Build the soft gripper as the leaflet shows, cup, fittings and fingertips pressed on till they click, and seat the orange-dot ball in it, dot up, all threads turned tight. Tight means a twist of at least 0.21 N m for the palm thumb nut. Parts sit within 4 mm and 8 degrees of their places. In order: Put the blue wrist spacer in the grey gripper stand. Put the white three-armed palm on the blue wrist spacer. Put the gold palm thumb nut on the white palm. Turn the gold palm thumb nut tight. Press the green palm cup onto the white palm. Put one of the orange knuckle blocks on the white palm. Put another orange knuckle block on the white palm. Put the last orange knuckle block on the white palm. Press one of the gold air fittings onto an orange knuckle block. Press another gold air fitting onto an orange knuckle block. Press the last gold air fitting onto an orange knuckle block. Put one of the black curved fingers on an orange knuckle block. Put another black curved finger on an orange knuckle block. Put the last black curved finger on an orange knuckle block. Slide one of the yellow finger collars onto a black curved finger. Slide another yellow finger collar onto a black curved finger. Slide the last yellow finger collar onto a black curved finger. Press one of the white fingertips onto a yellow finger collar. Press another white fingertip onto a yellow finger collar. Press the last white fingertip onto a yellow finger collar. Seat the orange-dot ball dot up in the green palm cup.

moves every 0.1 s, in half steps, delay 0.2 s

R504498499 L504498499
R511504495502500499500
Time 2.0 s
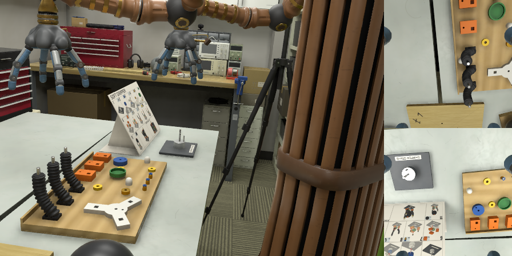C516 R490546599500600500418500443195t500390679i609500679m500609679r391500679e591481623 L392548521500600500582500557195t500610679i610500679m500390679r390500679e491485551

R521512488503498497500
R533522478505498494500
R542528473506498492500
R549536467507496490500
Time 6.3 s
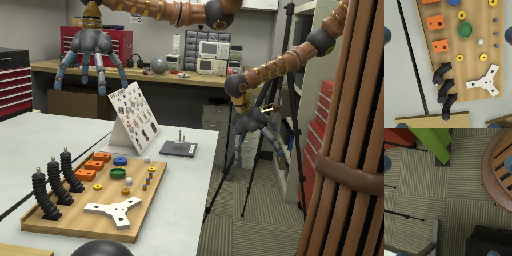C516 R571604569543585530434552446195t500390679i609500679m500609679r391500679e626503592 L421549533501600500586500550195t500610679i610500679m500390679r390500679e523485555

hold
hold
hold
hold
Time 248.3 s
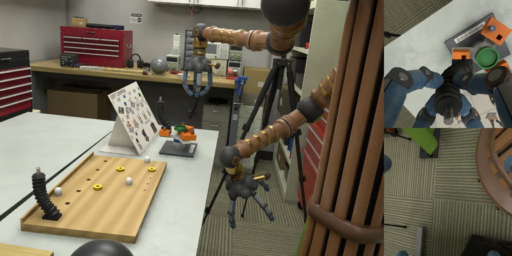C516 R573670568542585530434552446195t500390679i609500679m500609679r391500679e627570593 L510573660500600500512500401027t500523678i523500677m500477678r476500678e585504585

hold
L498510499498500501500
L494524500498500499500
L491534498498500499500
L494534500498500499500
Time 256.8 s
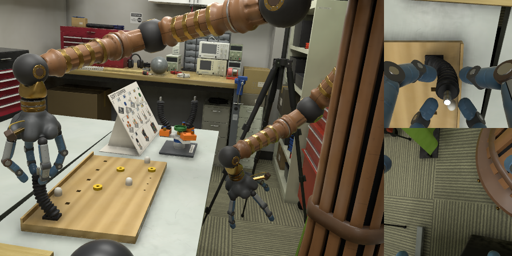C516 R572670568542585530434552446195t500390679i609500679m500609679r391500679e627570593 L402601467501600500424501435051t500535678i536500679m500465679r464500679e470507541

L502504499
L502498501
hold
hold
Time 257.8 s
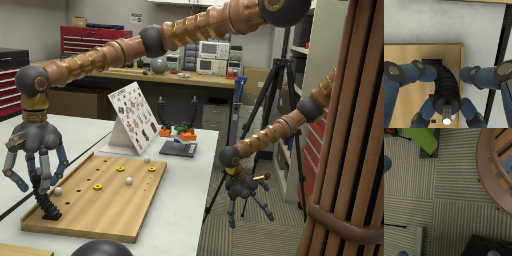C516 R572670568542585530434552446195t500390679i609500679m500609679r391500679e627570593 L402608467500600500423500436051t500535678i536500679m500465679r464500679e471511541

hold
Lt500497501i496500500m500504500r504500500
Lt500492501i490500500m500510500r510500500
Lt500488500i488500500m500513500r513500500
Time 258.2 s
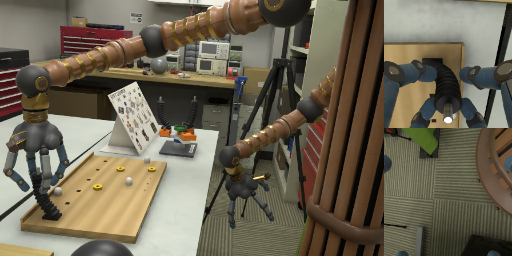C516 R572670568542585530434552446195t500390679i609500679m500609679r391500679e627570593 L402608467500600500423500436051t500535678i536500679m500465679r464500679e471510541

Lt500488500i488500500m500512500r512500500
Lt500495498i493500497m500507497r507500497
Lt500490494i484500491m500516491r515500491
L502498499t500485490i478500486m500523485r522500486
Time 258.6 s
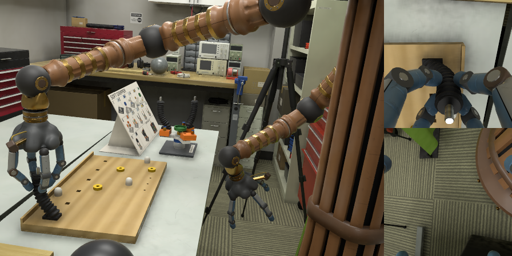C516 R572670568542585530434552446195t500390679i609500679m500609679r391500679e627570593 L402608467500600500423500436029t500524680i525500680m500475680r476500680e471510541

L502488499t500487493i481499489m501519489r518500490
L502478499
L502472499
L504466499i481500490e495480504
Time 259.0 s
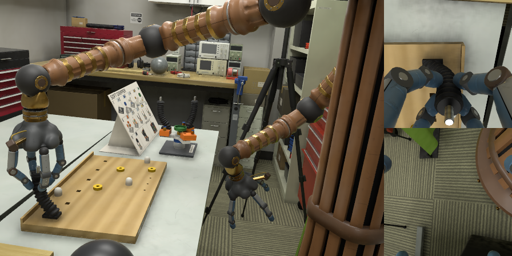C516 R572670568542585530434552446195t500390679i609500679m500609679r391500679e627570593 L402607467500600500423500436027t500523678i524500678m499477678r477500678e471510541

L505462503500508500500t500486493i479500489m501521488r520500489
L509462508500518500500t500484491i476500486m501524486r523500487
L516462520500528500500t500482490i474500484m501527484r525500485
L527460536500536500500i473500484
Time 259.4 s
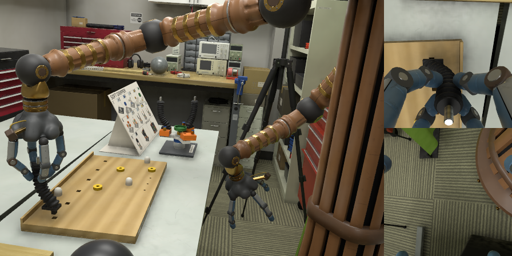C516 R572670568542585530434552446195t500390679i609500679m500609679r391500679e627570593 L402601468500600500421500438027t500523678i524500678m500477678r477500678e471506543

L537462550500544500500
L544466560499552498500e545492554
L551472569499558498500e555494559
L555476574499560498500e563498561
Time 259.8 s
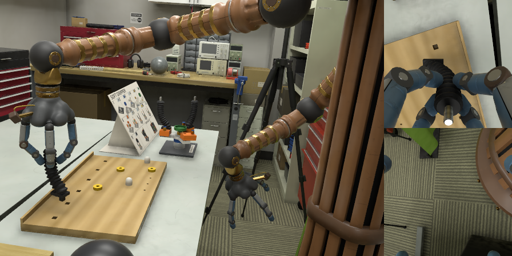C516 R572670568543585530434552446195t500390679i609500679m500609679r391500679e627570593 L409592477499600500406499466027t500523678i524500678m500477678r477500678e477504551

L555478576499560498500
L555480576501560498500
L555482576501562498500
L555482576500562500500
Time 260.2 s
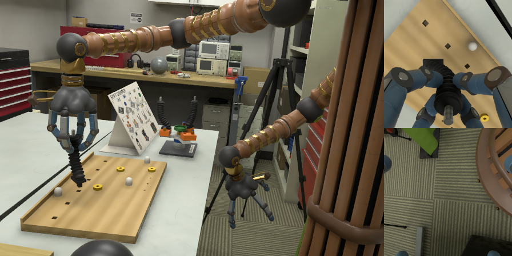C516 R572670568543585530434552446195t500390679i609500679m500609679r391500679e627570593 L418588491499600499400499507027t500523678i524500678m500477678r477500678e491503565

L555482576500560500500e579504544
L555480576501560498500e578500540
L554480578501562498500e579502536
L554482578499562498500e582504531
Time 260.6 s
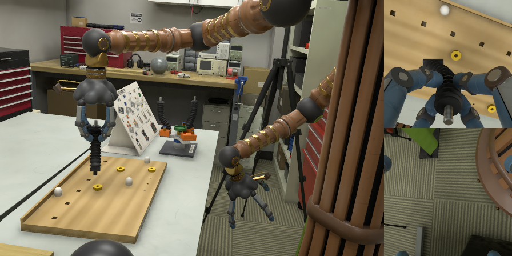C516 R572670568543585530434552446195t500390679i609500679m500609679r391500679e627570593 L432584511499600500418499557027t500523678i524500678m500477678r477500678e510505577

L555482576499560498500e583502528
L555482576502560499500
L555482576502560499500
L555480576499560498500
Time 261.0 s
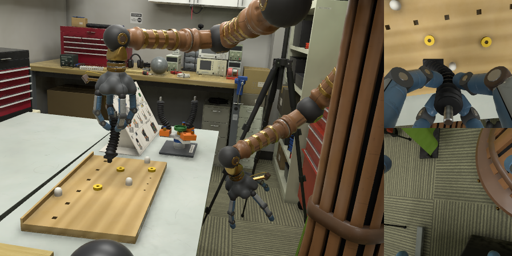C516 R572670568543585530434552446195t500390679i609500679m500609679r391500679e627570593 L442580526499600499448500585027t500523678i524500678m500477678r477500678e529506584

L555482576499560498500
L555482576500562500500e579500506
L555482576502562499500e578496505
L556480578501560498500e573498502
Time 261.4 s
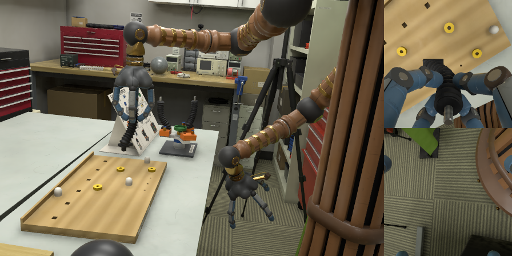C516 R572670568543585530434552446195t500390679i609500679m500609679r391500679e627570593 L455576545499600500499500600027t500523678i524500678m500477678r477500678e549507587

L555482576499560498500e572502498
L553482576500560500500e569502495
L553480576502560499500e567500493
L555482576501562498500e558502492
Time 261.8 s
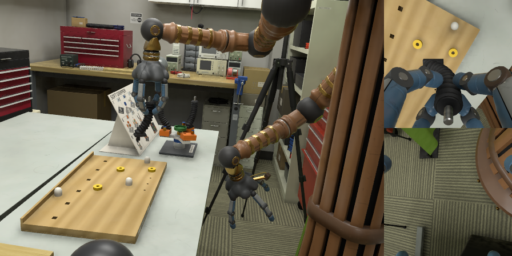C516 R572670568542585530434552446195t500390679i609500679m500609679r391500679e627570593 L467573563499600499545501589027t500523678i524500678m500477678r477500678e567507588

L555482576499562498500e555500490
L553482576500560500500e553498489
L553482576502560499500e549496490
L555482574502560499500e543496490
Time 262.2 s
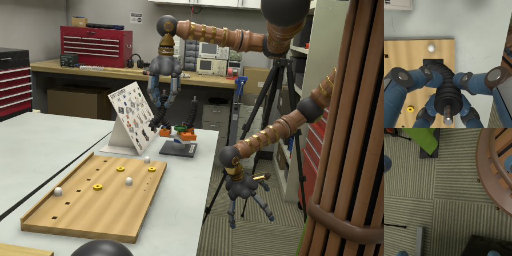C516 R572670568542585530434552446195t500390679i609500679m500609679r391500679e627570593 L479569580500600499581501558027t500523678i524500678m500477678r477500678e581508585

L555482576502560499500
L553484576500560500500
L553490574500560500500
L549496569502558499500
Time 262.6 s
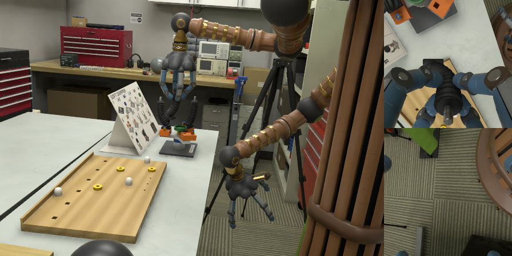C516 R572670568542585530434552446195t500390679i609500679m500609679r391500679e627570593 L491565598499600500599501515027t500523678i524500678m500477678r477500678e593507583

L545504562501552498500e517500493
L535514550501542498500e511504495
L524526533502534499500e507512494
L513534515502524499500
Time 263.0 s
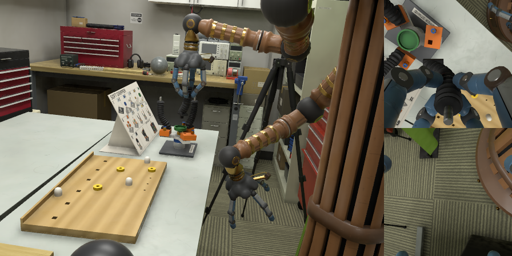C516 R573670568542585530434552446195t500390679i609500679m500609679r391500679e627570593 L501565613500600499596500473027t500523678i524500678m500477678r477500678e599509580

L506530505502512499500
L501524498t500482489i473499483m501527483r524500486
hold
L499500498
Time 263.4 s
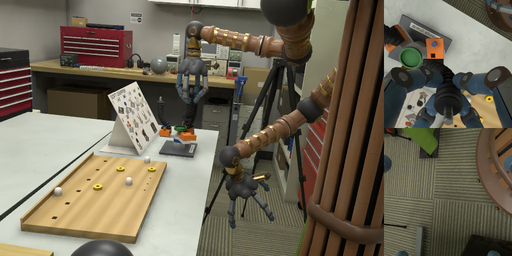C516 R573670568542586530434552446195t500390679i609500679m500609679r391500679e627570593 L504573616500600500591500458027t500523678i524500678m500477678r477500678e600512578

hold
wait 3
L499498496
hold
L499498496
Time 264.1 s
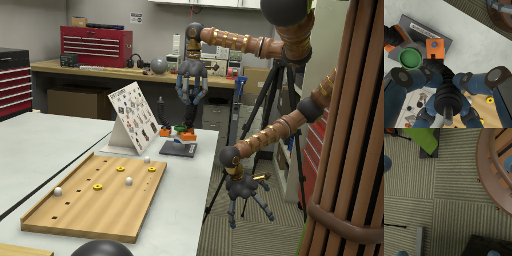C516 R573670568542585530434552446195t500390679i609500679m500609679r391500679e627570593 L504573616500600500591500459027t500523678i524500678m500477678r477500678e600513578

hold
hold
L501512498500498500500
L502526499
L502534501502496501500
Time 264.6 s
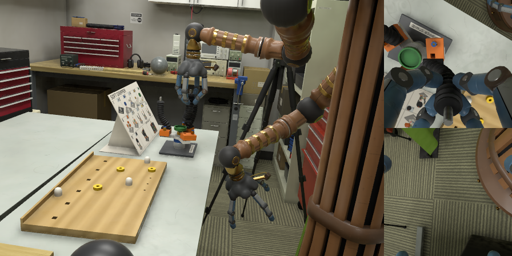C516 R573670568542585530434552446195t500390679i609500679m500609679r391500679e627570593 L503574616500600500591500459027t500523678i524500678m500477678r477500678e600513578

L502536499
L501530498501498502500
L502520499
L502510499
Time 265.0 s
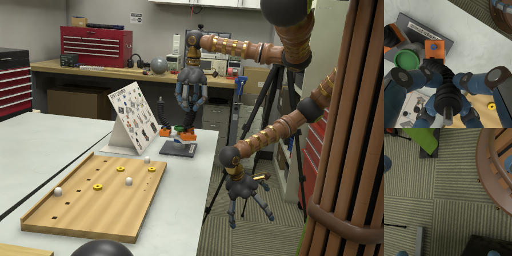C516 R573670568542585530434552446195t500390679i609500679m500609679r391500679e627570593 L504581617500600501592501461027t500523678i524500678m500477678r477500678e600517576

hold
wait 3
L499500496
L499504496
L501508498
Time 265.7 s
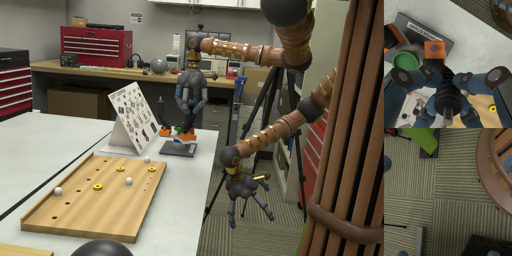C516 R573670568542585530434552446195t500390679i609500679m500609679r391500679e627570593 L504584617499600501592501461027t500523678i524500678m500477678r477500678e601519576

L502508499
L501508498
L499508498e495498504
L499508498
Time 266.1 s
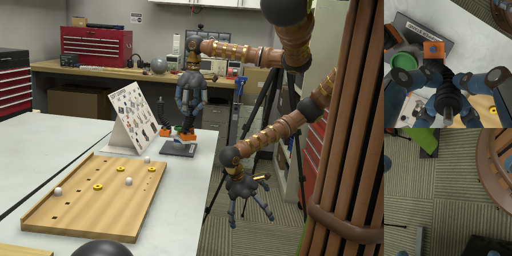C516 R573670568542585530434552446195t500390679i609500679m500609679r391500679e627570593 L504586617499600500592501461027t500523678i524500678m500477678r477500678e600520575

L500508500
L501510498
L501510498
L501508498
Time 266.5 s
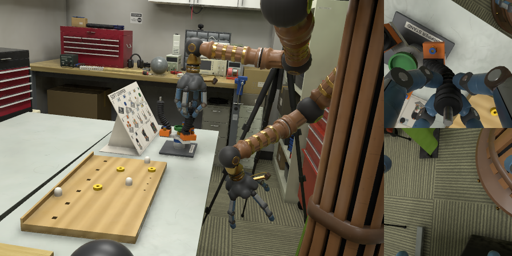C516 R573670568542585530434552446195t500390679i609500679m500609679r391500679e627570593 L504588617499600501592501461027t500523678i524500678m500477678r477500678e600520575

L501506498
hold
hold
L499498498
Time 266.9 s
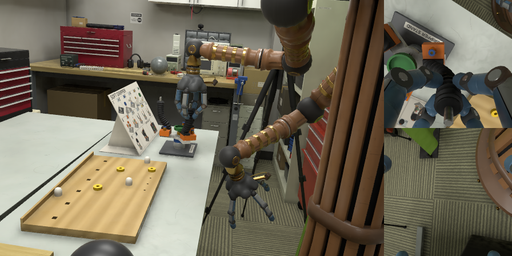C516 R573670568542585530434552446195t500390679i609500679m500609679r391500679e627570593 L504590617499600501592501461026t500523677i523500678m499477678r477500678e600521575

hold
hold
hold
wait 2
Lt500491496i486500493m501515493r512500494
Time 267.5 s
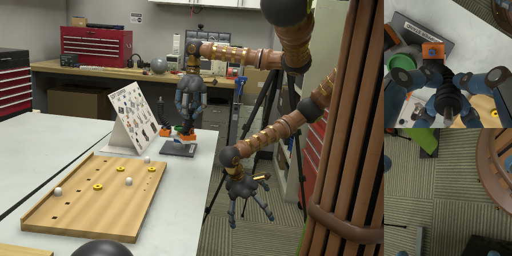C516 R573670568542585530434552446195t500390679i609500679m500609679r391500679e627570593 L504589617499600501592501461026t500523677i523500678m499477678r477500678e600521575

Lt500499500i499500500m500501500r501500500
Lt500501500i501500500m500499500r499500500
Lt500501499i501500499m500499499r499500499
Lt500502499i501500499m500499499r499500499
Lt500502500i502500500m500498500r498500500
Lt500510500i509500500m500490500r490500500
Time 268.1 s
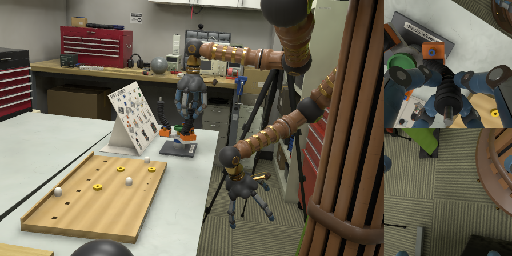C516 R573670568542585530434552446195t500390679i609500679m500609679r391500679e627570593 L504589617499600501592501461031t500525678i526500678m499475679r475500678e600521575

Lt500509501i510500501r490500501
Li507500501
hold
L501496498
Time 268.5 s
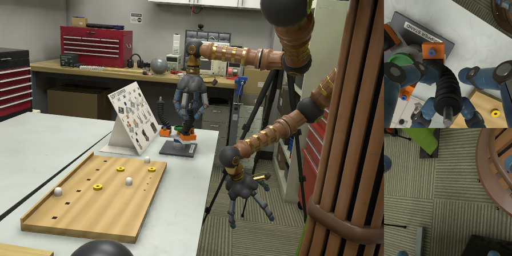C516 R573670568542585530434552446195t500390679i609500679m500609679r391500679e627570593 L504590617499600501592501461047t500534678i533500678m499467678r468500678e600521575

L501494498
L500488500m501500501
L499478498
L501466498
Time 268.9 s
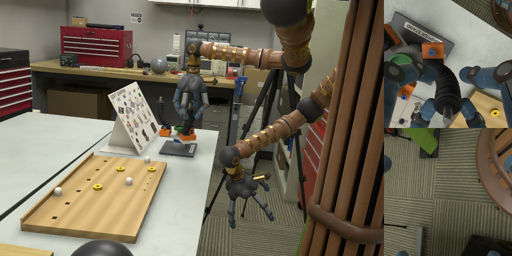C516 R573670568542585530434552446195t500390679i609500679m500609679r391500679e627570593 L504589617499600501592501461051t500535679i535500679m499464678r465500679e601521575

L501452498
L499446498500498500500
L499450498
L500458500e495474512
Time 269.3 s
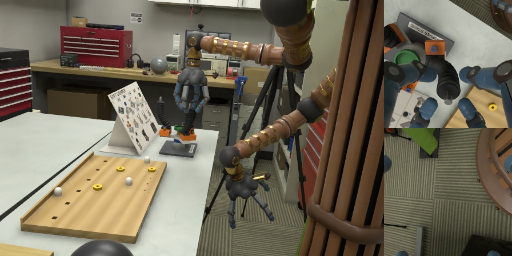C516 R573670568542585530434552446195t500390679i609500679m500609679r391500679e627570593 L504580617499600501592501461051t500535679i535500679m500464679r465500679e601518576

L501470498
L501480498
hold
hold
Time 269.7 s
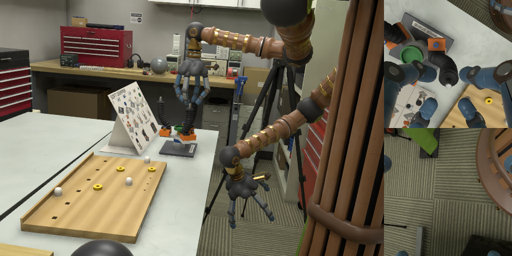C516 R573670568542585530434552446195t500390679i609500679m500609679r391500679e627570593 L504572617499600501593501462051t500535679i535500679m500464679r465500679e601513578

hold
L491490484i499500500m500502499r501500500
L483480470t500495498i492500497m500509497r508500497
L478472459t500498500i498500500m500502500r502500500
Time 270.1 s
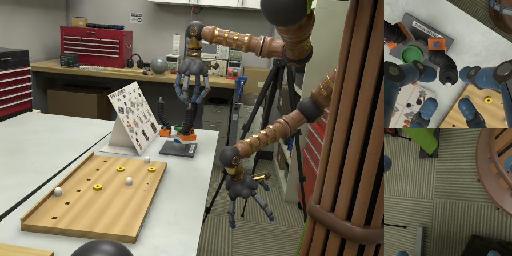C516 R573670568542585530434552446195t500390679i609500679m500609679r391500679e627570593 L504572617499600501593501462051t500535679i535500679m500464679r465500679e601512578

L472470448t500497499i495500498m500505498r505500498e482486511
L465472435t500491497i487500495m500512495r513500495e481458520
L457480423t500499500i499500500m500501500r501500500e475460522
L453500416t500497499i496500499m500505499r504500499
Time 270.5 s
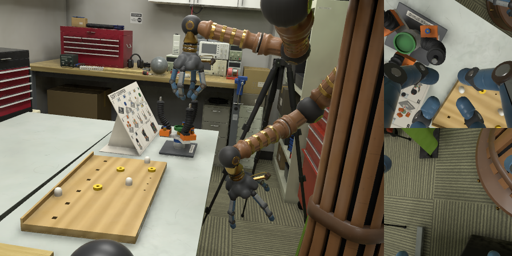C516 R573670568542585530434552446195t500390679i609500679m500609679r391500679e627570593 L498566607499600501592501462041t500532678i530500677m500471677r470500677e599511579

L449524411t500505503i509500504m500491504r491500504
L452544414t500504502
L456558419e452538501
L460568426
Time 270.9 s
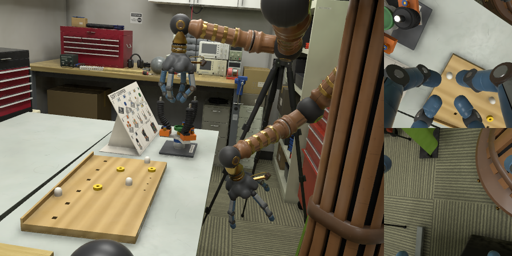C516 R573670568542586530434552446195t500390679i609500679m500609679r391500679e627570593 L489567591499600501592501462035t500529677i527500676m500474677r474500676e592509582

L464576433498500501500
L468582439
L469586444500500500500e463550486
L473590450e466546485
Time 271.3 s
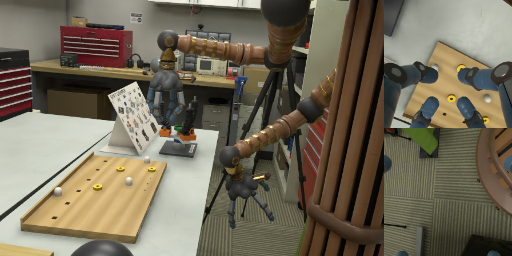C516 R572670568542586530434552446195t500390679i609500679m500609679r391500679e627570593 L478584573500600500592500462046t500533679i533500679m500467679r467500679e583519581

L477590457e472548481
L484582465e479546479
L488574474e484538482
L493562483e489532482
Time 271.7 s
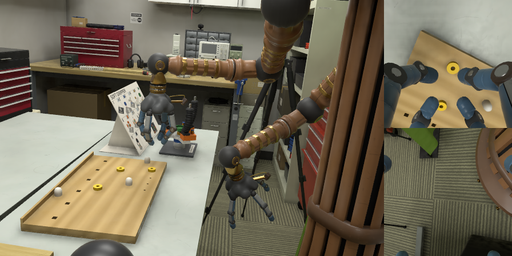C516 R572670568542585530434552446195t500390679i609500679m500609679r391500679e627570593 L472605562500600500592500462046t500533679i533500679m500467679r467500679e576530578

L497552490e497540476
L501538496e500534479
L501528498
L502512499500500500500
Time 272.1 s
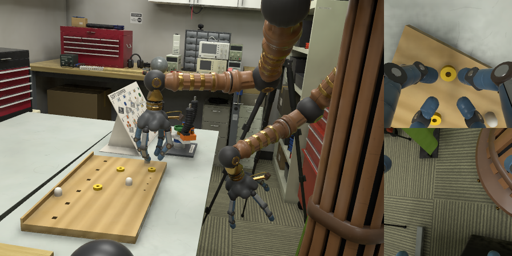C516 R572670568542585530434552446195t500390679i609500679m500609679r391500679e627570593 L471618559500600500592500462046t500533679i533500679m500467679r467500679e573538573

hold
L502498499
hold
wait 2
L501510498
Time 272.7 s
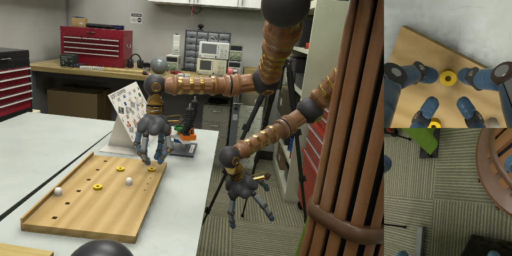C516 R572670568542585530434552446195t500390679i609500679m500609679r391500679e627570593 L471621559500600500592500462046t500533679i533500679m500467679r467500679e574541572

L501524498
L501530498
L502530499
L502526499
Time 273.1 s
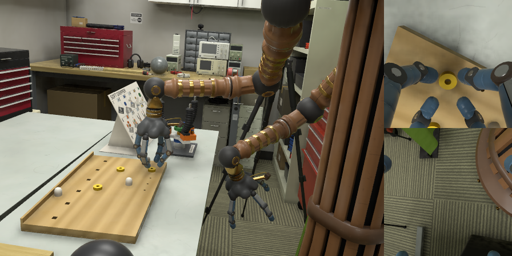C516 R572670568542585530434552446195t500390679i609500679m500609679r391500679e627570593 L471625559500600500592500462046t500533679i533500679m500467679r467500679e573542571

L502520499
L503510497
hold
hold
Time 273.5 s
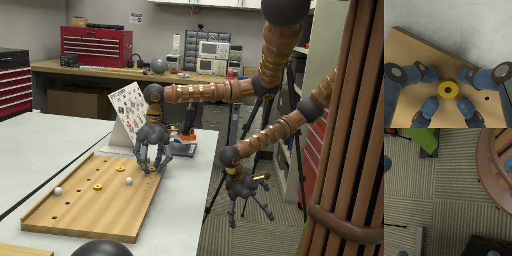C516 R572670568542585530434552446195t500390679i609500679m500609679r391500679e627570593 L470630559500600500592500462045t500533679i533500679m500467679r467500679e573544569

hold
Lt500495500i494500500m500506500r505500500
Lt500489500i489500500m500511500r511500500
Lt500488500i488500500m500512500r512500500
Lt500496498i493500497m500507497r507500497
Lt500492495i486500493m500514493r514500493
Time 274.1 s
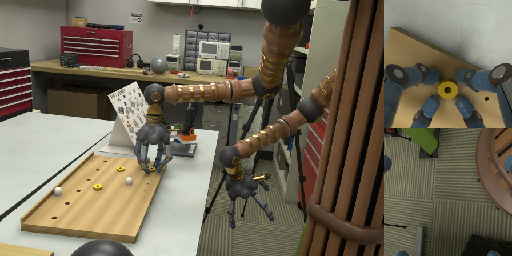C516 R572670568542585530434552446195t500390679i609500679m500609679r391500679e627570593 L471630559500600500592500462036t500527679i528500679m500472679r471500679e573544569

Lt500489494i483500491m500518491r517500491
hold
Lm499515493r515500493
L502498499
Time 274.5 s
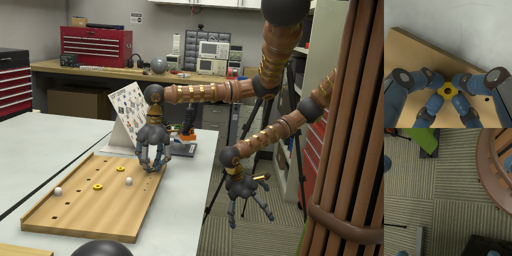C516 R572670568542585530434552446195t500390679i609500679m500609679r391500679e627570593 L471630559500600500592500462023t500521677i521500677m500478677r479500677e573544569

L502494499
L501488498
L501484498
L502478499
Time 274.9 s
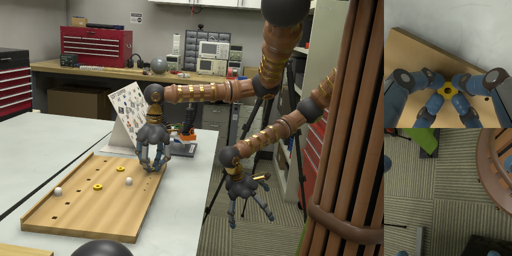C516 R572670568542585530434552446195t500390679i609500679m500609679r391500679e627570593 L471629559500600500592500462022t500520678i521501678m500479678r479500678e573544569

L502468501
L506458507e504478513
L511450516
L518442526
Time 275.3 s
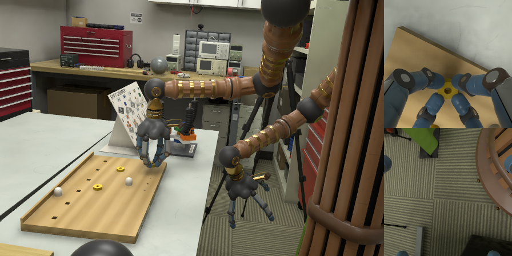C516 R572670568542585530434552446195t500390679i609500679m500609679r391500679e627570593 L471624560500600500592500462022t500520678i521500678m500479678r479500678e574543570

L523436535
L528428546
L531426551e531454520
L537426558e533450520
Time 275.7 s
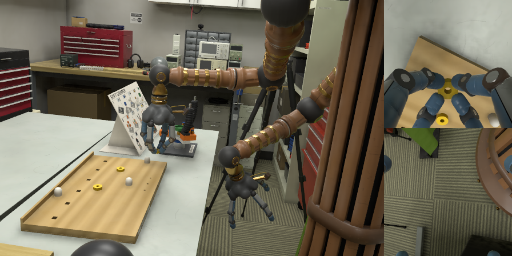C516 R572670568542585530434552446195t500390679i609500679m500609679r391500679e627570593 L475611566500600500592500462022t500520678i521501678m500479678r479500678e578536574

L538426560e532452518
L536426560e531454514
L536426560m500516492r515501492e529454513
L539428562e528454511
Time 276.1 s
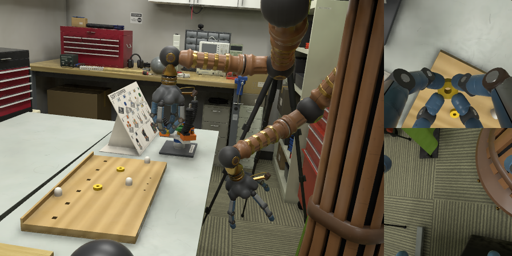C516 R572670568542585530434552446195t500390679i609500679m500609679r391500679e627570593 L483594579500600500592500462022t500520678i521500678m500479678r479500678e586526578

L539428562e526452511
L539428562
L536428560
L536430560
